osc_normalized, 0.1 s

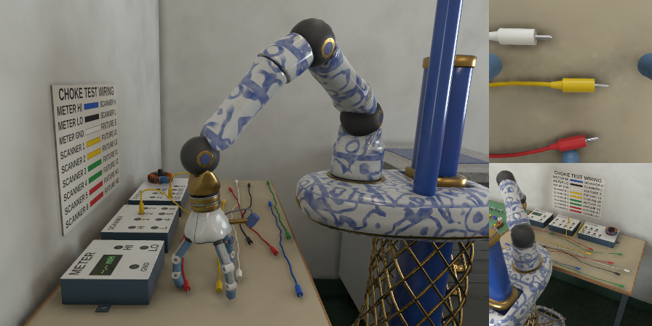R 444 324 824, -11 -1 -99, 48 87 -6, 120, tips 0 -68 146, 58 34 147, -59 34 146. Base. Camera 413 1010 1210, -3 -98 -21, -100 3 3

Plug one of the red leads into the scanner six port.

[-0.002, -0.001, 0.003, 0.000, 0.000, 0.000, -0.69, 0.000, 0.000, 0.000, 0.000, 0.000, 0.000, 0.000, 0.000, 0.000, 0.000, 0.000, 0.000]
